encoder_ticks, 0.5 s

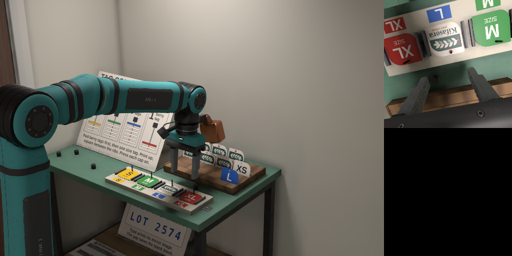R joints -10 -1 107 1 80 -1, 607 97 54, -10 -1 -99, -18 98 1, 67. Camera -355 -1072 786, 60 71 -37, 76 -65 -2
1936,2037,3264,2055,2957,2038,67

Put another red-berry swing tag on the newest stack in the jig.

1962,2011,3296,2075,2566,2002,67
